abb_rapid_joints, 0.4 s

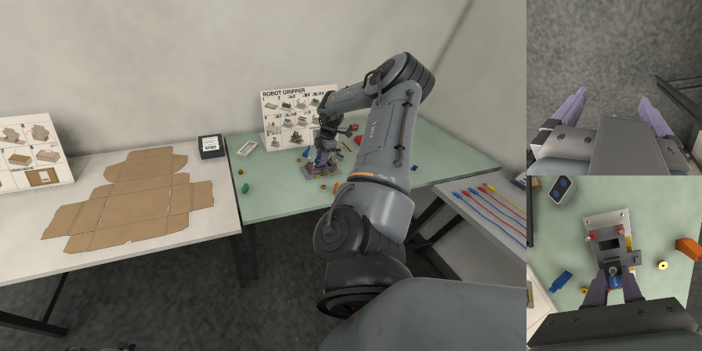R joints 35 127 -96 79 -40 38 38, -20 -808 873, 0 0 -100, -34 94 0, 28. L joints 27 -12 -37 83 18 -113 22, 488 -49 775, 0 0 -100, 0 -100 0, 94. Torso joints 310. Base. Head -84 44. Camera 169 -82 1447, 8 -72 -69, -99 -10 0
T_ROB_R: MoveAbsJ [35.2,126.6,-96.3,78.5,-39.7,38.4,38.4], vmax, fine, tool0;
T_ROB_R: g_MoveTo 27.5;
T_ROB_L: MoveAbsJ [27.3,-12.5,-37.1,83.4,18.0,-113.5,21.7], vmax, fine, tool0;
T_ROB_L: g_MoveTo 94.0;
Set_torso [309.7];
Set_base [0.0,0.0,0.0];
Set_head [-84.0,43.9];

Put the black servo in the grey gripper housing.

T_ROB_R: MoveAbsJ [36.1,125.6,-97.5,78.1,-39.1,37.7,38.7], vmax, fine, tool0;
T_ROB_R: g_MoveTo 0.3;
Set_base [-0.1,0.0,0.0];
